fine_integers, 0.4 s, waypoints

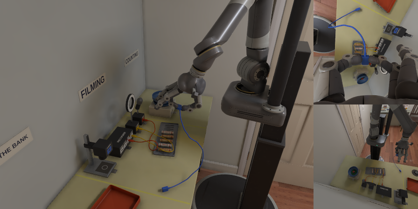R 300 371 352, 36 4 -93, 85 40 34, 14, tips 0 -21 157, 30 94 176, 0 17 160, -30 95 176. Base. Camera 6 1149 834, 40 -78 -49, -89 -45 -1
29968,37133,35234,15473,23826,3349,1430,0,-2107,15714,3034,9433,17613,0,1653,15978,-3034,9482,17593,0,0,0

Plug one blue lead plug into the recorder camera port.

29813,35567,32301,15739,24290,2669,6,0,-329,14766,3034,9504,17601,0,-1203,14188,-3034,9530,17581,-100,0,7
